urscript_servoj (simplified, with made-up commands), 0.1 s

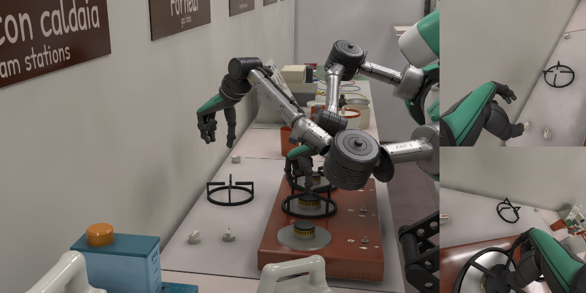R joints 124 2 -109 101 -94 96 -41, 448 44 112, 0 0 -100, 70 -71 -1, 35, tips 15 12 124, 15 79 125, 6 45 63, -10 43 56, -22 42 51. L joints 96 37 -56 81 74 -82 9, 640 148 264, 0 -1 -100, -87 50 -1, 51, tips 15 -14 125, 24 -80 126, 6 -80 126, -10 -40 66, -21 -39 60. Torso joints 182. Base. Camera 327 1400 644, 23 -93 -29, -97 -23 -3
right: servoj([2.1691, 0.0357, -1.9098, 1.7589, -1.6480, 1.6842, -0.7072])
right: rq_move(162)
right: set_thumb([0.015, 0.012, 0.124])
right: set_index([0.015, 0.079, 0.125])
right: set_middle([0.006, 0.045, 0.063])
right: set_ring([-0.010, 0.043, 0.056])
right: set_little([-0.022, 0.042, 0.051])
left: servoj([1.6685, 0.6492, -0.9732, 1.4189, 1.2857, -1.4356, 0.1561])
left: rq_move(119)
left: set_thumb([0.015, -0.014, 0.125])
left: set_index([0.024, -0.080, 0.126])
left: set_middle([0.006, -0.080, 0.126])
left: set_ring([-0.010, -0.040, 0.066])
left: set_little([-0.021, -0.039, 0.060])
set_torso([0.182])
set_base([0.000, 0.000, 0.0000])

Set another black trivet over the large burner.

right: servoj([2.1718, 0.0397, -1.9063, 1.7604, -1.6454, 1.6844, -0.7094])
right: rq_move(160)
right: set_thumb([0.015, 0.011, 0.124])
right: set_index([0.015, 0.081, 0.125])
right: set_ring([-0.010, 0.044, 0.056])
right: set_little([-0.021, 0.042, 0.051])
left: rq_move(117)
left: set_thumb([0.015, -0.013, 0.125])
